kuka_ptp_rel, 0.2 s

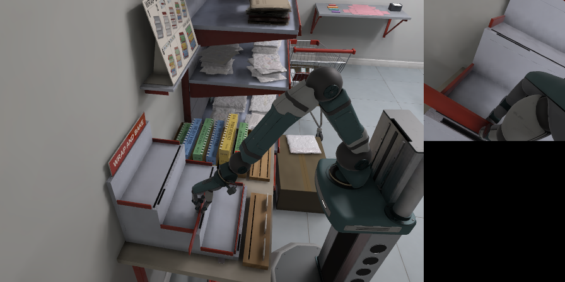R joints -10 26 121 -10 26, 598 127 999, 11 29 -95, 98 -18 5, 0, tips 15 39 125, 16 54 126, 6 44 68. Torso joints 689. Base. Camera 521 791 1845, 4 -78 -62, -100 -4 -1

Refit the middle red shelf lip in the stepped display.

PTP_REL {A1 2.00, A2 -0.58, A3 0.58, A4 0.74, A5 -2.67}
